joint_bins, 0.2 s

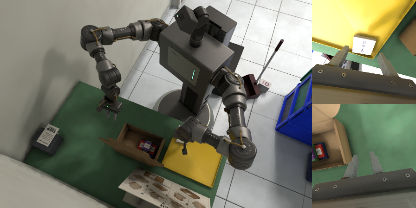R joints 109 22 -103 105 -70 -2 -28, 575 -116 136, 32 13 -94, 37 -93 0, 30. L joints 109 43 -111 134 -68 15 30, 364 237 69, -18 -12 -98, 49 -87 2, 77. Torso joints 635. Base. Camera 745 413 1310, -31 -31 -90, -70 71 -1

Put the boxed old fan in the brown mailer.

128 128 128 129 128 128 129 70 126 129 127 129 128 126 130 178 128 128 128 128
